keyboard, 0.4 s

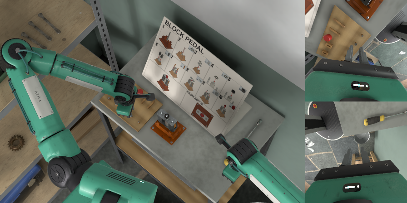R 162 1653 454, -1 100 0, 65 1 76, 29. L -208 1784 740, 0 100 0, -26 0 -97, 19. Base. Camera 1857, -6 91 40, 100 7 0

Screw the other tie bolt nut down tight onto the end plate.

L> a2 f12 w1 q4
